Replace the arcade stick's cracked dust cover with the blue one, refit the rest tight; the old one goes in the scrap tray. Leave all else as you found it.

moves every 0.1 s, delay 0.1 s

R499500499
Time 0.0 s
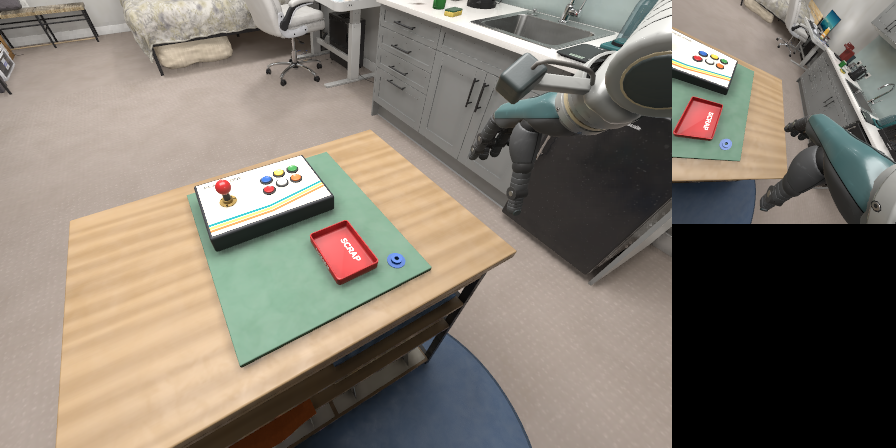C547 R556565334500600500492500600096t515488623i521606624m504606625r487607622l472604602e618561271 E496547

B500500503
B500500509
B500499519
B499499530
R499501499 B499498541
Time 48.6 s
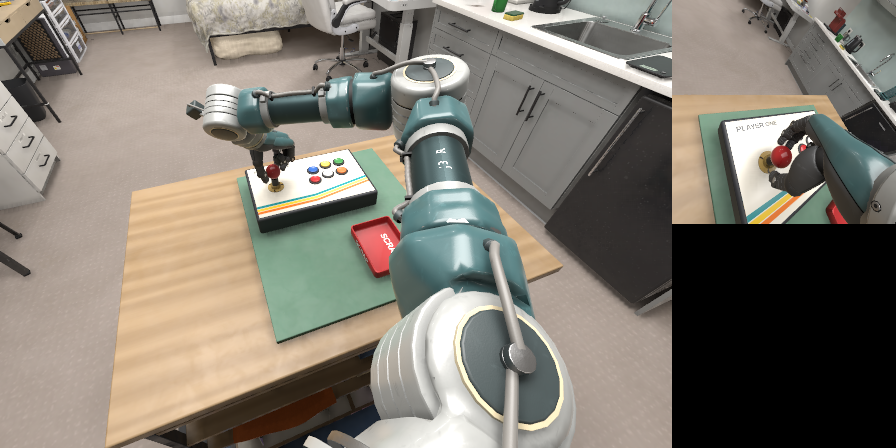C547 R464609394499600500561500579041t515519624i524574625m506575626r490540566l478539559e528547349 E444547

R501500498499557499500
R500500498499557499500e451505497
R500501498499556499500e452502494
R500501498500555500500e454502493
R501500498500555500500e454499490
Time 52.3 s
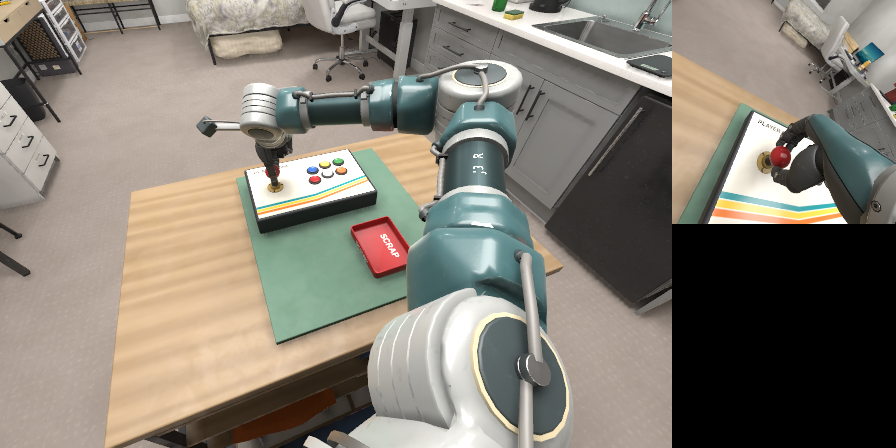C547 R464609394501600500466501594027t514526624i524568626m506567626r490542556l478541552e552550343 E444547

R499499496500454501500
R499498496499457501500
R499498496499459501500
R500499497499460501500t504511497m500490496r500501499
R500498496499460501500
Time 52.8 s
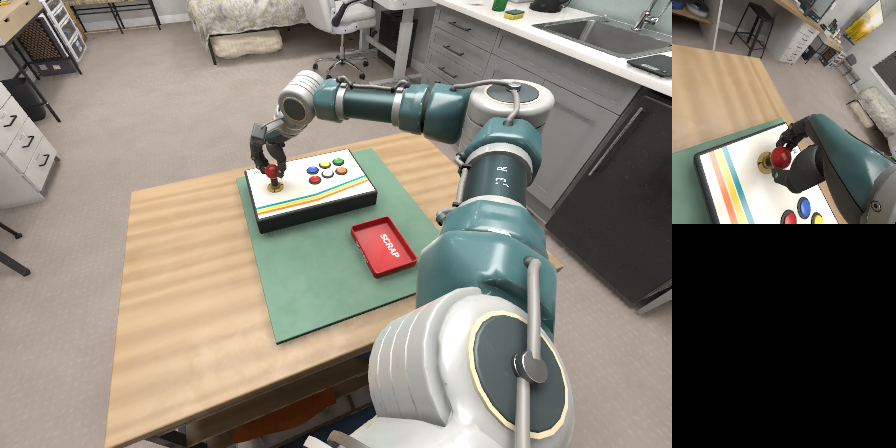C547 R464609394501600501410500545027t513526624i524567626m506567626r490542556l478541551e556552342 E444547

R500498497499458500500
R500500497499454500500t504513497m500492497
R500501499499450500500
R500501499499446500500t503515497m500494499
R500500498500444500500
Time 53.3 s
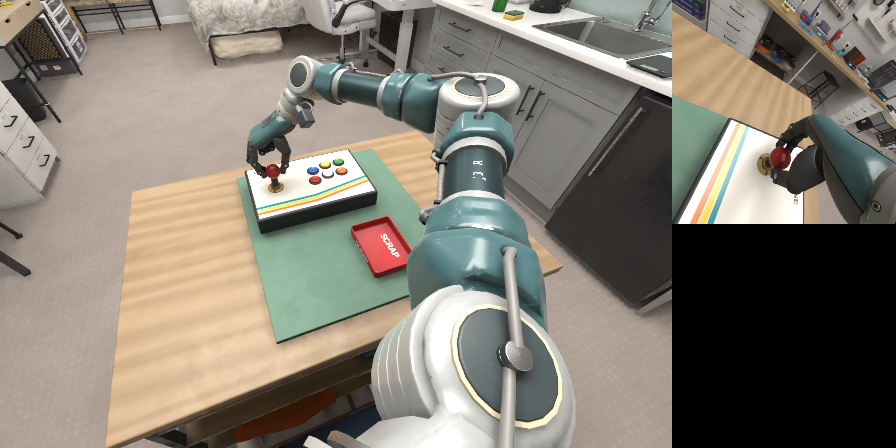C547 R464608394500600500408500460027t515524624i524566626m506565625r490543556l478541551e540552348 E444547

R500500498500444500500
R501500498500449500500
R501500497500467500500
hold
hold
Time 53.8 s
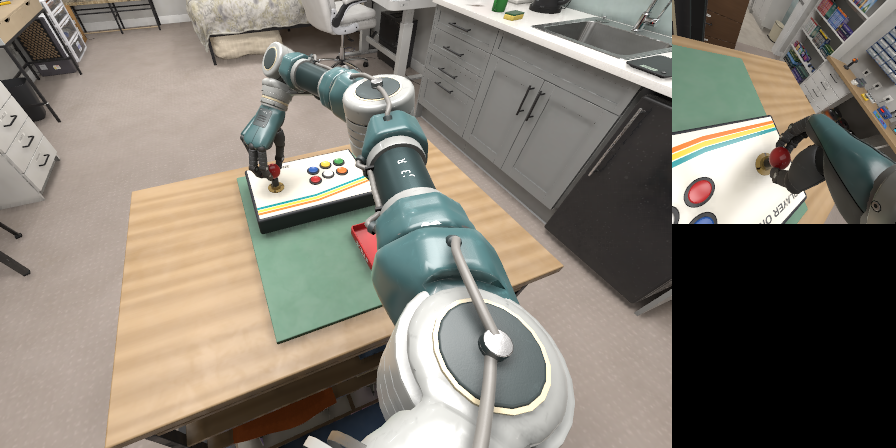C547 R464608394499600499453499412027t516524624i524566626m506565626r490543556l478541551e516554349 E444547

hold
Rt500513497i499493498m500495498
R500500498t500510498i499495498m500496498
R501498498
R501492497500501500500
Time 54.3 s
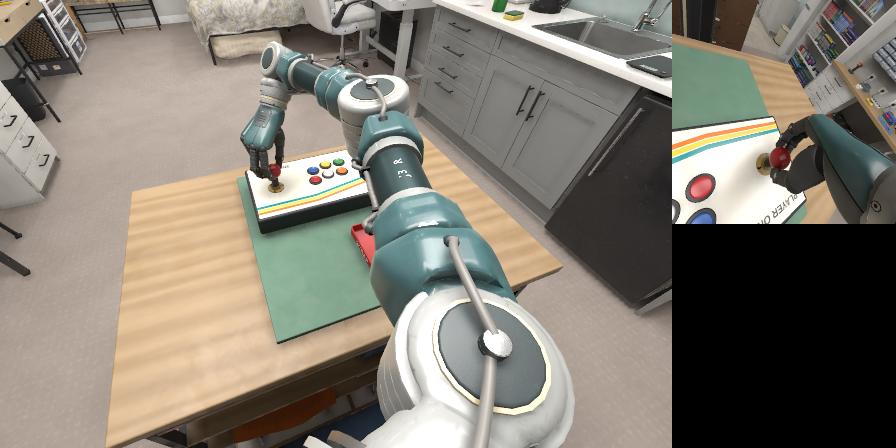C547 R464608394500600500453500412027t515524624i524566625m506565625r490543556l478541551e515554350 E444547

R500487496500504500500
R497488490501511500500e520489502
R495494484501517500500
R494501481500520500500
R493505481500520500500t501512498i499494499
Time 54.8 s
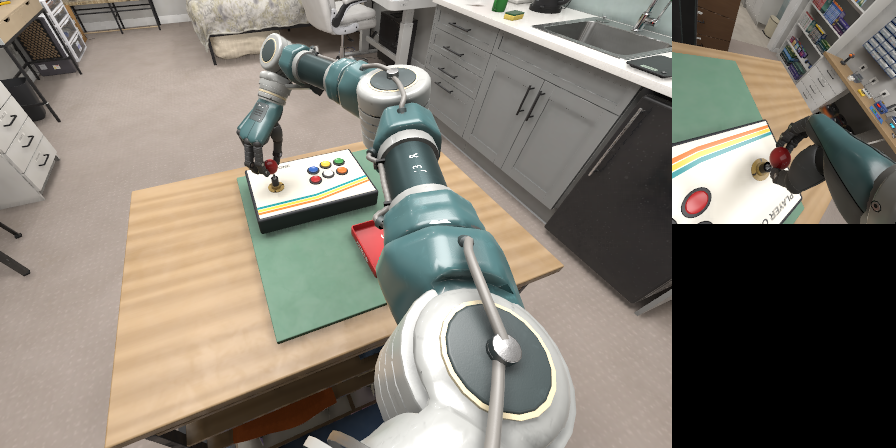C547 R462604390500600501440500420027t515524624i524566625m506565625r490543556l478541551e528550350 E444547

R493509483500520500500t501513497i499493498m500495498
R494512484500520501500t501512498i499494499
R495514487500521501500t501513497i499493498
R496516489500521500500t501512498i499494499
R498518492500520500500t501513497i499493498
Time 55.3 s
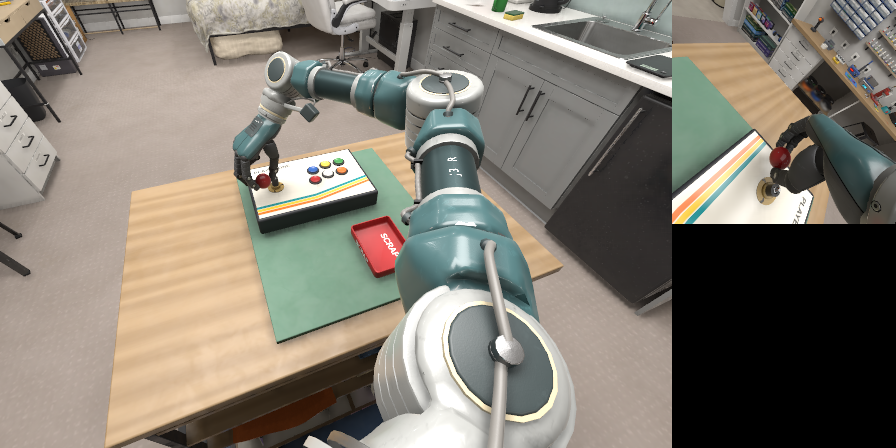C547 R459609383500600500416500446027t515524625i524566625m506565625r490543556l478541551e541552348 E444547

R499519494500518501500t501510498i499494499m500496499
R500517496500513501500
R500514497500507500500e503499498
R500508498500503500500
hold
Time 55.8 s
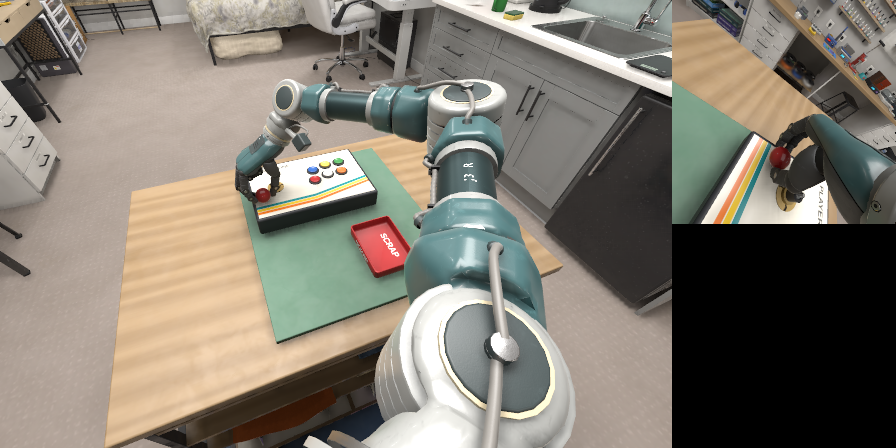C547 R458617382500600500406500467027t515524625i524567626m506566625r490543556l478541551e545553347 E444547

hold
Rt501507499i499496499m500497499
Rt500502500i500499500m500499500
R500501499t500499500i500501500m500501500
Rt500499500i500502500m500502500
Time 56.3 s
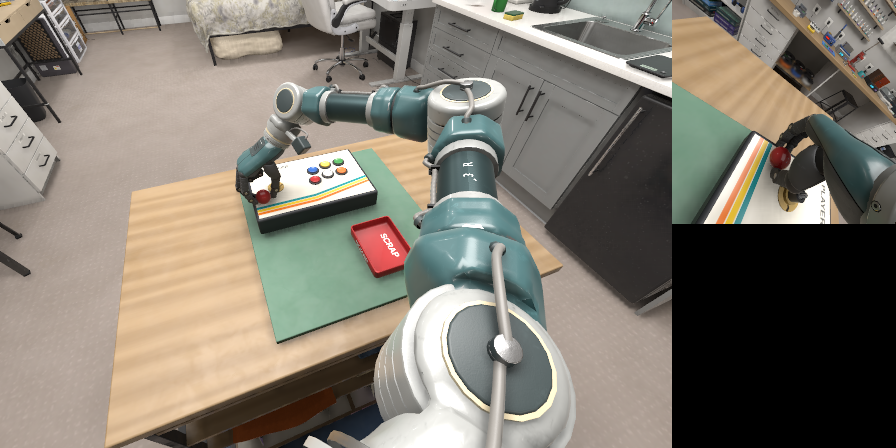C547 R458617382500600500405500467028t515523625i525567626m506566626r490543556l478541551e546553347 E444547

Rt500498500i500502500m500502500
Rt500498500i500503500m500503500
Rt500494500i500507500m500507500r500499502l500500502
Rt500495500i499507500m500508500r500498504
Rt500497500l501498505
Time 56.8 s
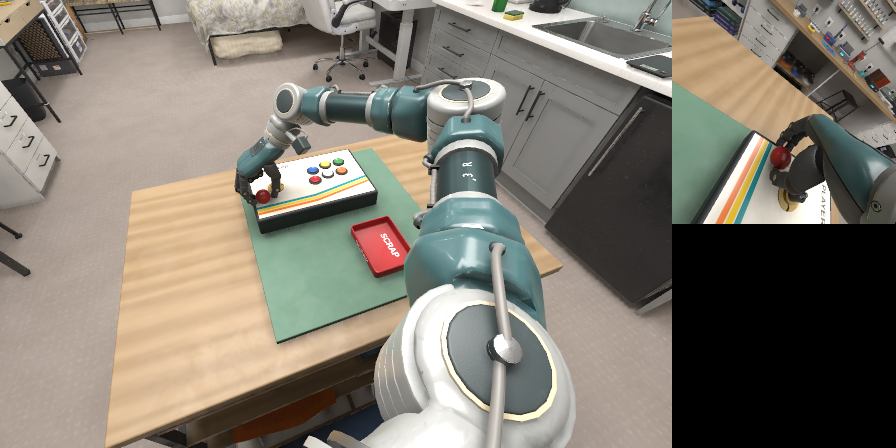C547 R458618382500600500406500467039t515519625i525573626m506572626r490542557l478541552e546553347 E444547

Rr500499506l500499503
Rl501497504
Rr500500504l501499503
hold
Rr500500502
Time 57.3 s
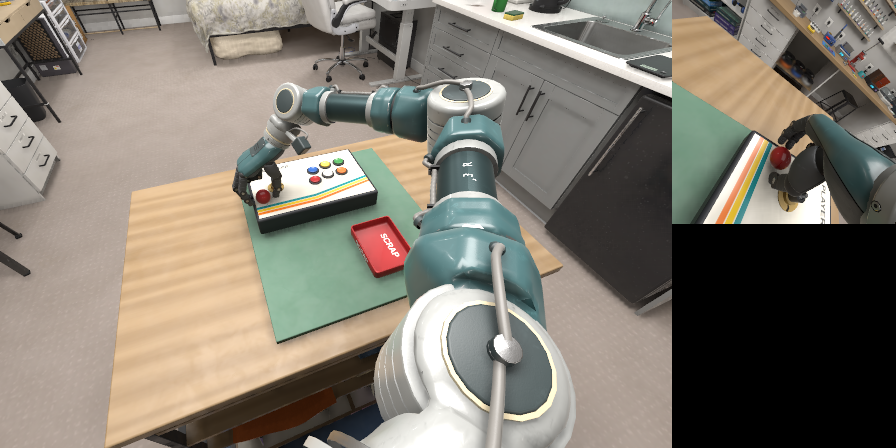C547 R458618382500600500406500467044t515517625i524576626m506576626r490541565l479539558e546553347 E444547

R500499498l500500501
R500494498l500500501
R500488498r500500501
R501482499
R501479499
R501480499
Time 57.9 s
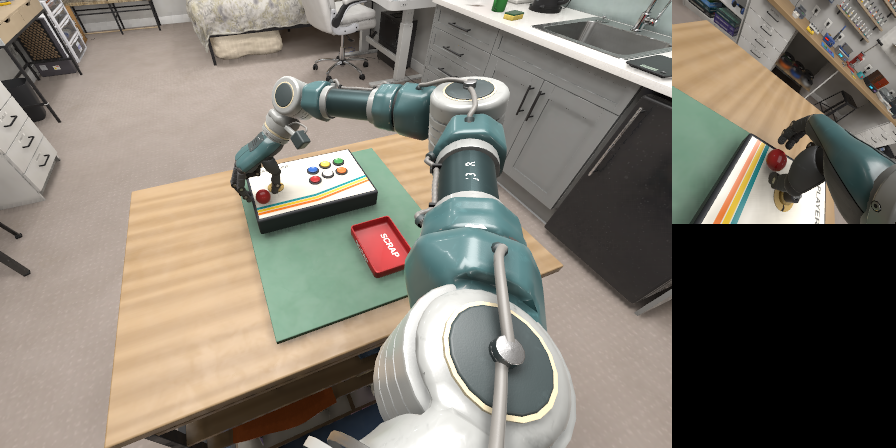C547 R458611382500600500406500467044t515517625i524576626m506576626r490541566l479539559e547552346 E444547

R500484498
R500490498
hold
hold
hold
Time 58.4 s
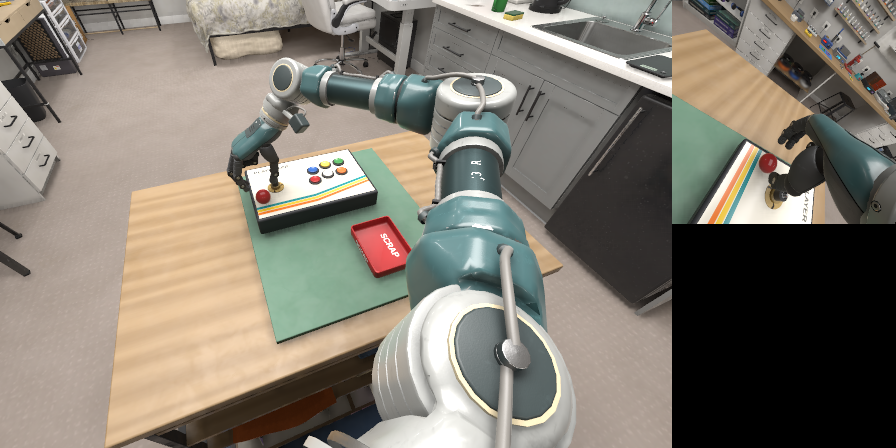C547 R458607382500600500406500467044t515517625i524576626m506576626r490541566l479539559e547552346 E444547

hold
hold
R500500500
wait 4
Rt500497501i499505501m500495497
Rt500487501i497515501m499479485
Rt501478500i495524500m499472469
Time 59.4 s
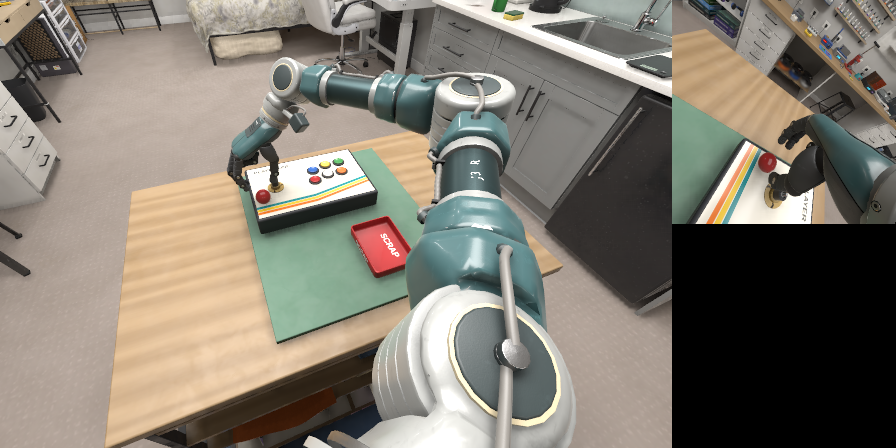C547 R458607382500600500406500467046t515515625i523579627m506573624r490541566l479539559e547552346 E444547

Rt500476498i494523497m500475456
Rt500483497i494515497m501489469
Rm501496484
Rm501499494
Rm500499495
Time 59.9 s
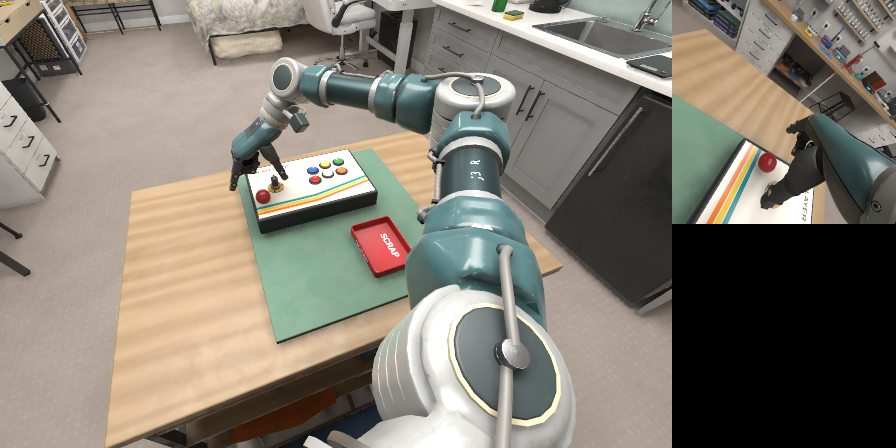C547 R458607382500600500406500467070t515489623i515605624m506544579r490541566l479539559e547552346 E444547

hold
hold
hold
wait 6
R502501501499507500500t500510501i500495501
R503501504498513500500t500515501i500489501
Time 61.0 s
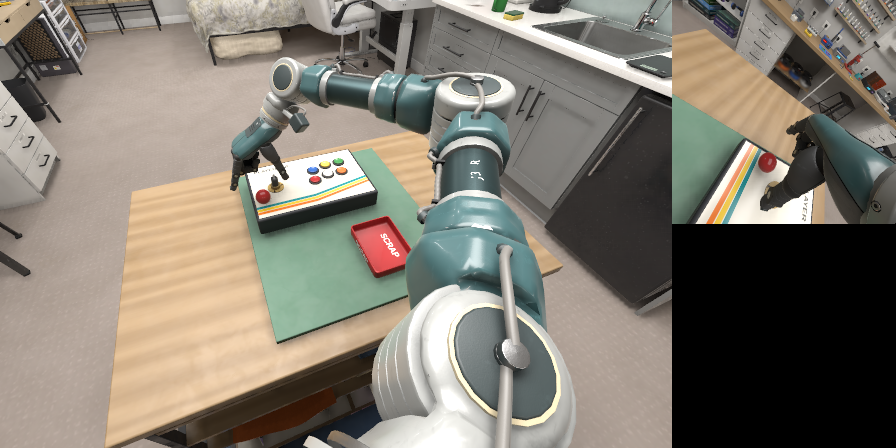C547 R458607382500600499405500470067t515490624i515602625m506543574r490541566l479539559e547552346 E444547

R504501506497517501500t500515499i500488501
R503500505498517501500t500511493i500492499
R503500505498518501500t501512486i500492491
R503500506497518501500t501510485i500490485
R503501506497517501500t501509489i501490484
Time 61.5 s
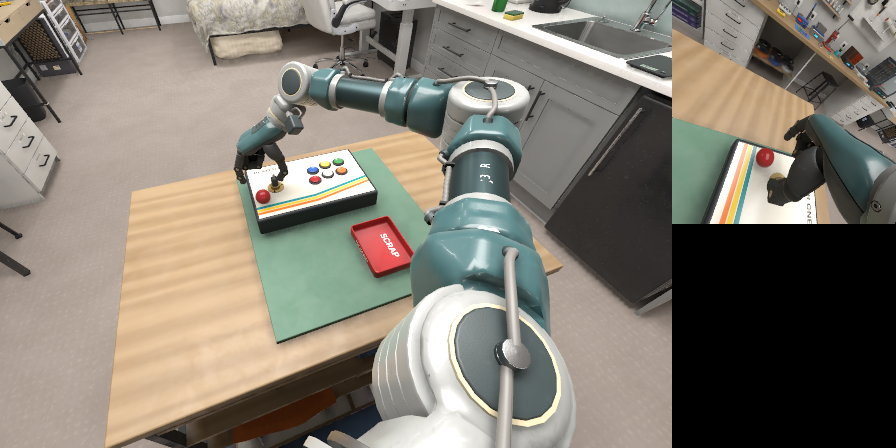C547 R460607386498600495400498500035t516513612i515583618m506543574r490541566l479539559e552553344 E444547

R504501506497517500500t501511494i501491489
R503501505498517500500i502490496
R503501505498517501500i501492499
R504502506498517501500t500501500
R504502506497518501500
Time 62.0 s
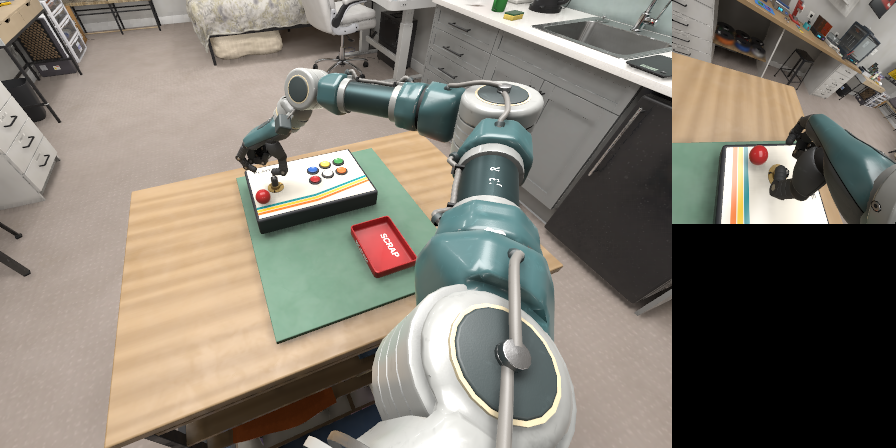C547 R461607389495600492403497526018t517524606i517570608m506543574r490541566l479539559e556553343 E444547

R503502506497518500500
R503502505498517500500t500499500
R503502505498517501500t500501499i500497499m500500499r500500499
R504502505498517501500t500501500i500499500m500501500r500499500
R503504504497518501500t500501500i500498500
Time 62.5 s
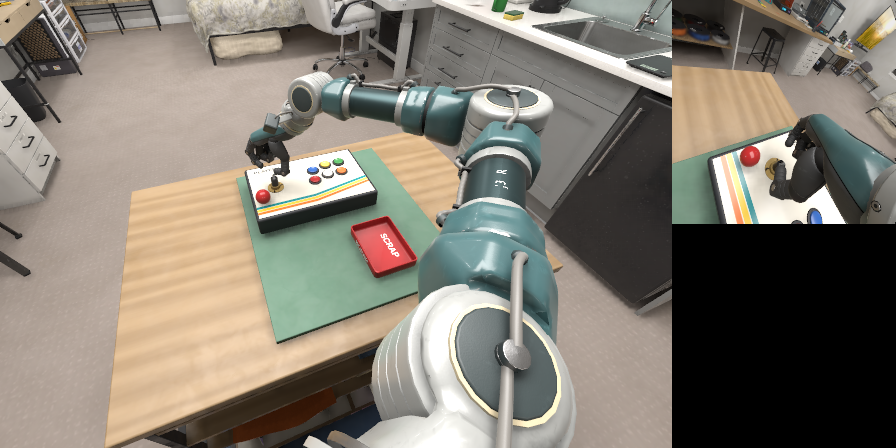C547 R462608392491599489416498554017t517524606i517568607m506543574r490541566l479539559e558554342 E444547

R502505504497517500500i500501500m500500501r500500501
R502507502498513500500i500501500
R501507500499509500500
R501506498
hold
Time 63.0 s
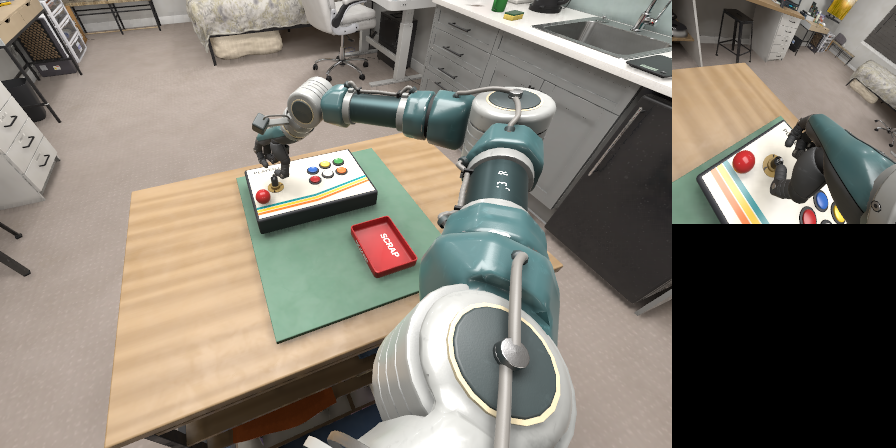C547 R463611394488599488430500571017t517524606i517569608m506543575r490540566l479539559e558554342 E444547

hold
hold
R500506499
R501512500
R501516500
R501515500
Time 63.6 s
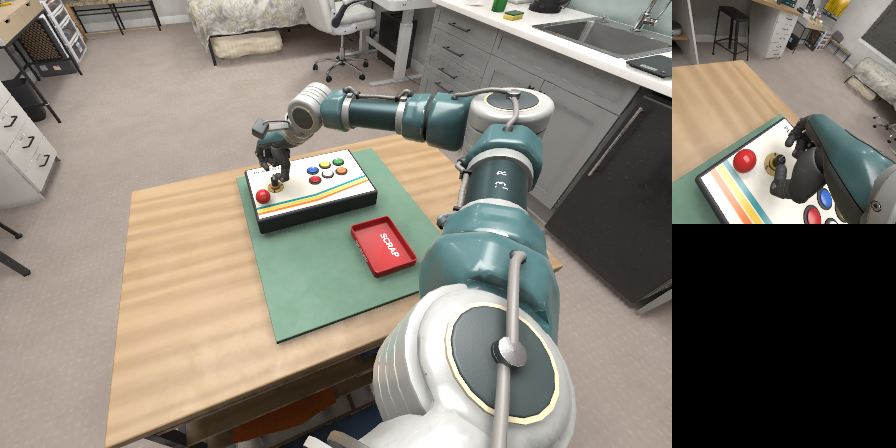C547 R463614394488599488430500572017t517524606i517569608m506543575r490540566l479539559e558555342 E444547

R500513499
R500510499
R500506498
hold
hold
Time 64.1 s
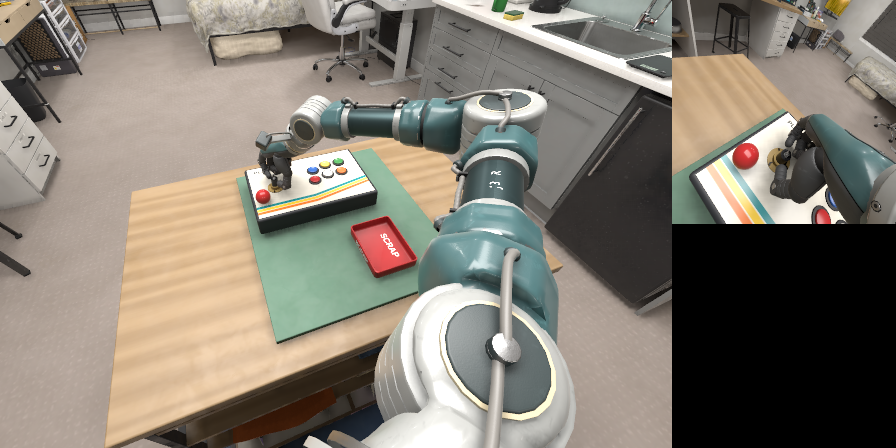C547 R464619395488599488430500571017t517524606i517569608m506543575r490540566l479539559e557555342 E444547

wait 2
R500500499t501503500i500497500
Rt501505500i501495500
hold
Ri500495500
Rt500502500i500495500
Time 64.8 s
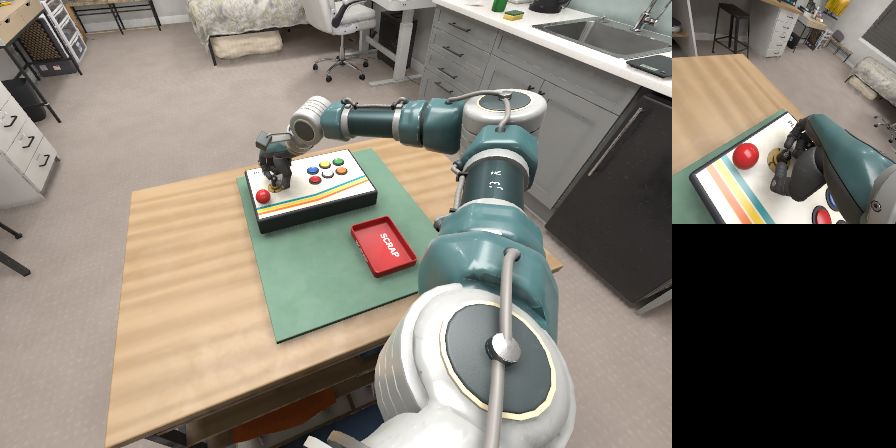C547 R463619395488599488430500571010t518529606i518564608m506543574r490540566l479539559e557555342 E444547

Ri500495500
Rt500502500i501495500
Rt500503500i501495500
Ri500497500
Rt500501499i500498499m500500499r500500499
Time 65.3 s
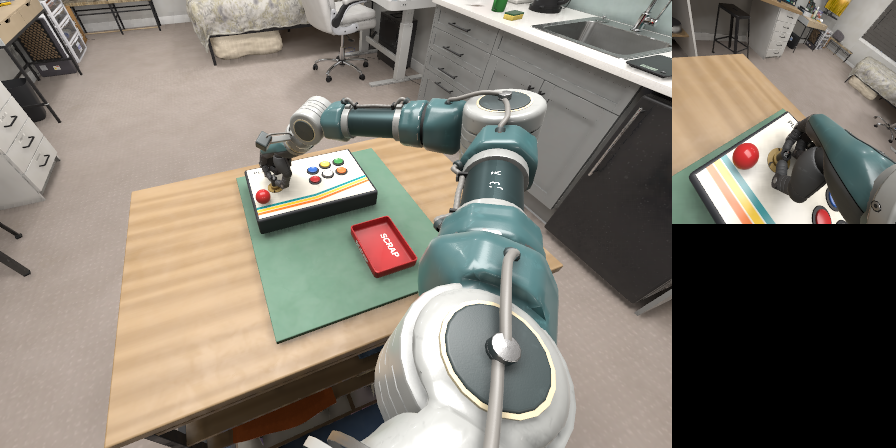C547 R463619395488599488430500571005t517531607i519559608m506543574r490540566l479539559e557555342 E444547

R501499498t500503498i500497497m500500497r500500497l500500498
R501492498l501500497
R500484499t501504499i501495498m500500497r500500497
R500477499m500500497r500500497l501501497
R501476498m500500497r500500497
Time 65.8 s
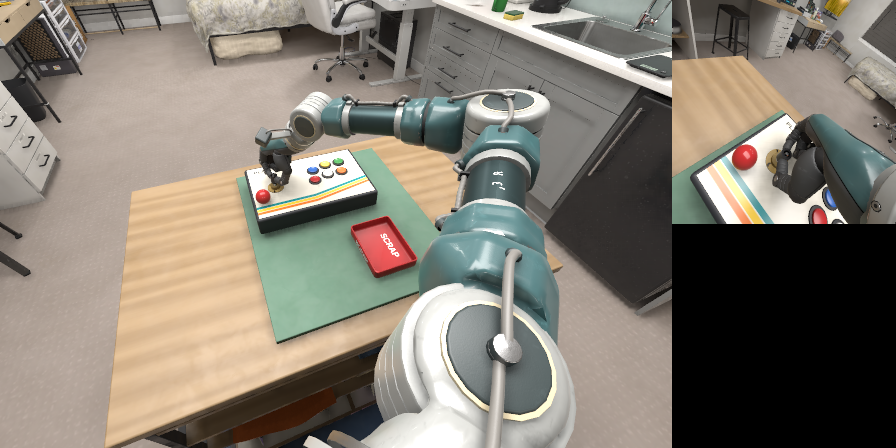C547 R464614395488599488430500572004t518532607i518559608m506543570r490540563l479539556e558555342 E444547

R508482499t500503498m500500497r500500497l500500498
R517492502m500500497r500500497l500500498
R524507504
R525519504m500501497r499501498l500501499
R519526502
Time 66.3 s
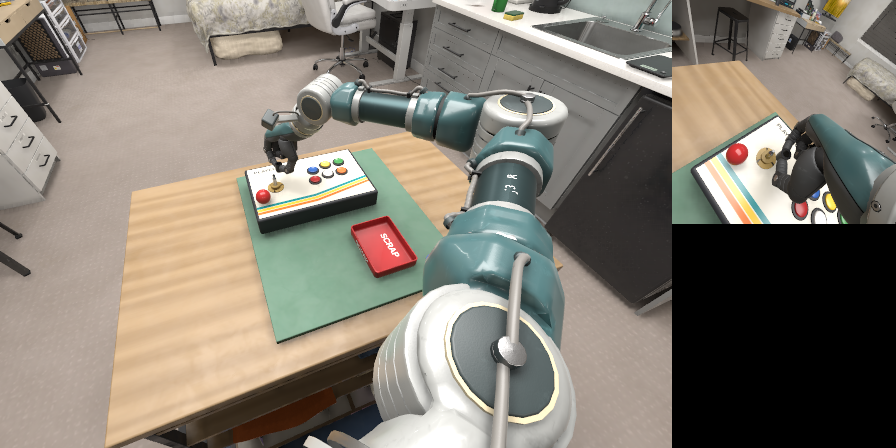C547 R470611396488599488430500572004t518532607i518559609m506543566r491540559l479540553e563555339 E444547

R511526501
R504522499r500501499l500501499
R501516498
R500508498
hold
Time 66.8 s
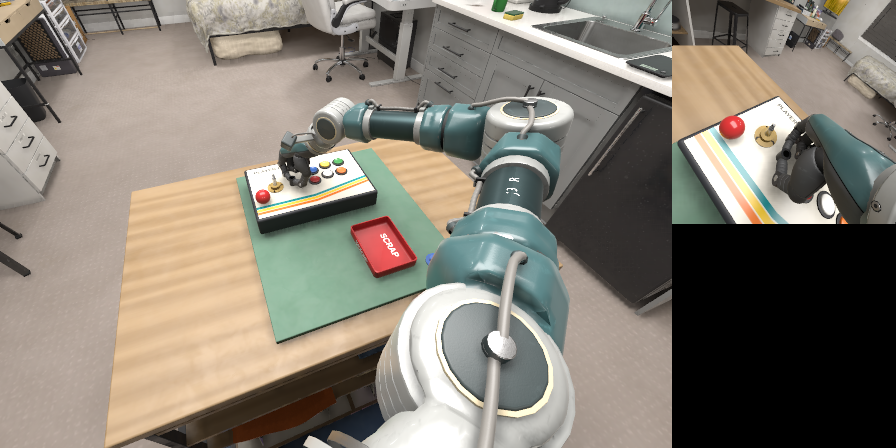C547 R474622397488599488430500571004t518532607i518559609m506544565r490541558l478541552e564556339 E444547

hold
hold
Rt500501499i501497498
Rt499500500i500499500
Rt500499500i500501500
Rt500498500i499502500
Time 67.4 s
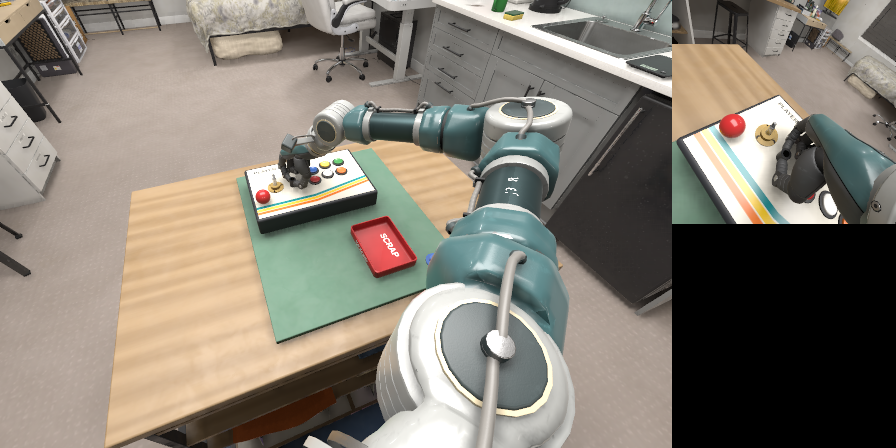C547 R474622397488599488430500572005t518532607i518560609m506544565r490542558l478541552e564556339 E444547

Rt500497500i499503500
Rt500497500i500503500
Rt499492500i499509499m500499504r500500502l500499502
Rt499488500i499513499m500500506r500500504l500500503
Rt497488501i498513499m500500506r500499503l500499504
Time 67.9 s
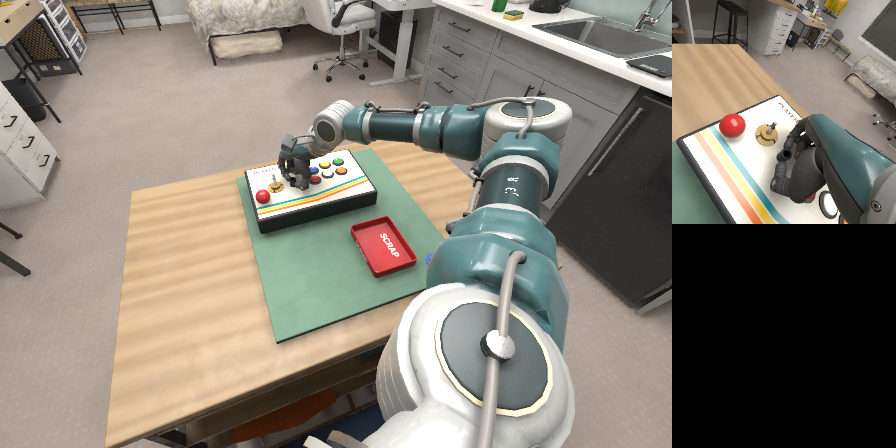C547 R474622397488599488430500571022t517521607i517572608m506544569r490541560l478541554e564556339 E444547

Rt499493500m500500505r500500502
Rm500500504r500500502
Rr500500502l500500502
Rr500500502
Rr500500502
R500496498r500500502l501500501
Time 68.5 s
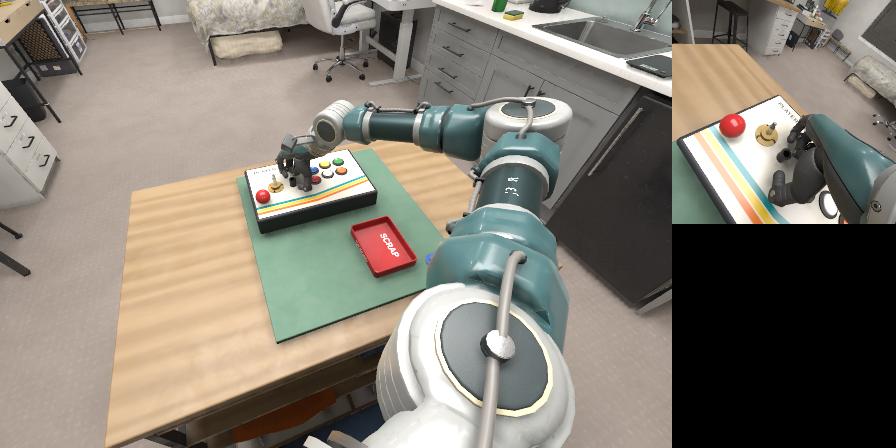C547 R474622397488599488430500571029t516516607i516577608m506544574r490541564l478540558e564556339 E444547

R500489498r500500502
R496482497
R489478495r500499501l500499501
R481479494
R477483493
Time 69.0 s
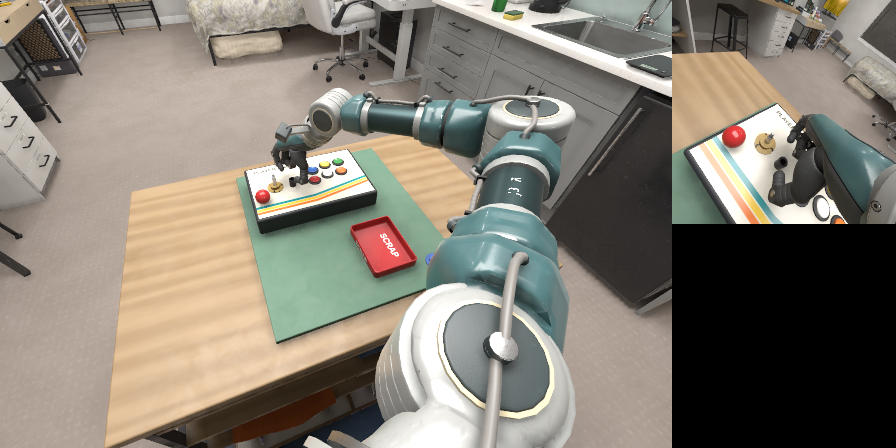C547 R470614396488599488430500571029t516516607i516577608m506544574r490540566l478539559e563555340 E444547

R479491493
R484498493
R491503495
hold
hold
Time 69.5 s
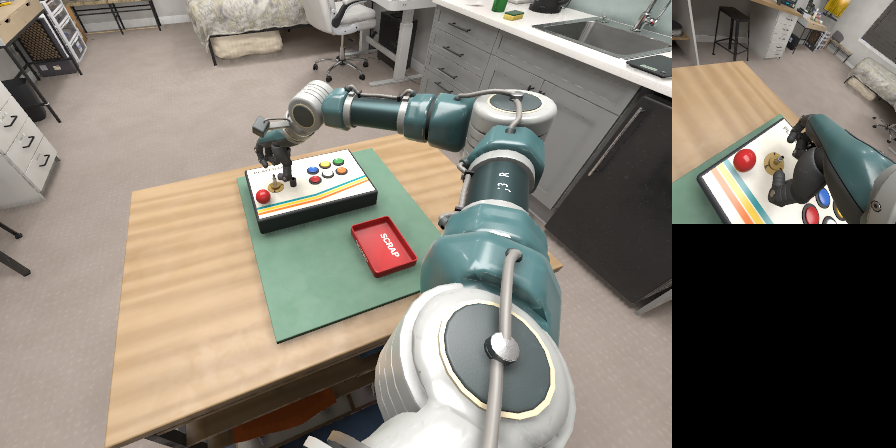C547 R464612394488599488430500571029t516516607i516577608m506544574r490540566l478539559e559555342 E444547

hold
R500510499
R500518500
R500524500
R500522500
R500518499
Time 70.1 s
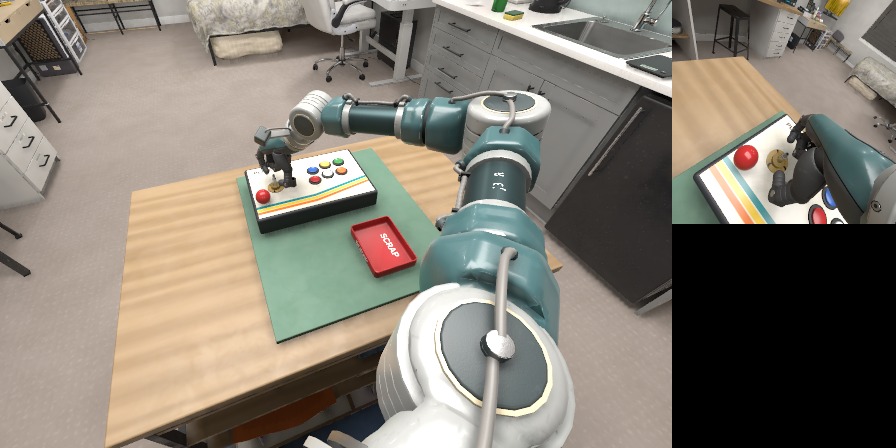C547 R464620394488599488430500571029t516516607i516577608m506544574r490540566l478539559e557556342 E444547

R500513499
R501507498
R501503498
hold
hold
